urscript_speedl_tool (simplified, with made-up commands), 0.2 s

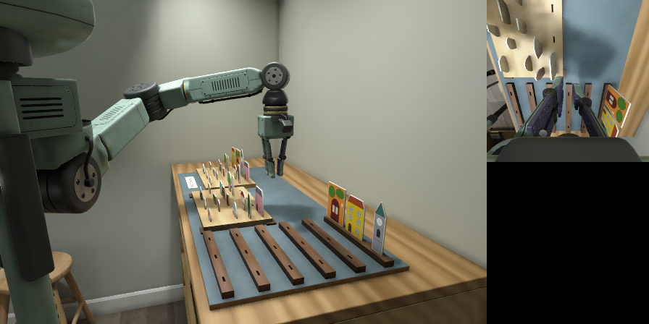R 84 209 795, 0 100 0, 96 0 27, 16. Base. Camera 369, 0 23 97, 100 1 0

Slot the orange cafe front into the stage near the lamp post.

speedl(in_tool([-0.119, 0.192, -0.023, 0.00, 0.00, 0.00]), a=5)
rq_move(221)
set_base([0.000, 0.000, 0.00])
